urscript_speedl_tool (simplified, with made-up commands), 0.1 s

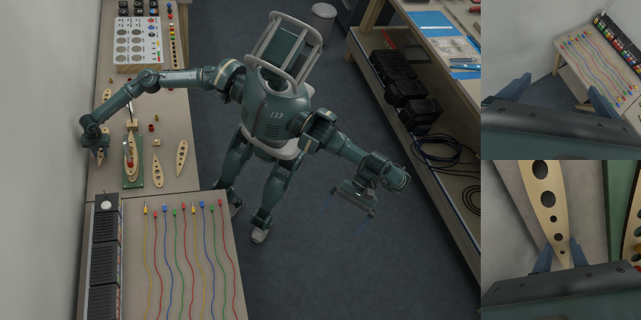R -499 1323 927, 0 100 0, 99 0 10, 33. L 405 931 452, -38 74 -55, -82 0 57, 110. Base. Camera 1357, 9 81 58, 99 -11 0

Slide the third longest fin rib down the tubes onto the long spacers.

right: speedl(in_tool([0.001, 0.035, -0.121, 0.00, -0.01, -0.43]), a=5)
right: rq_move(207)
left: speedl(in_tool([0.000, 0.000, 0.000, 0.00, 0.00, 0.00]), a=5)
left: rq_move(0)
set_base([0.000, 0.000, 0.00])
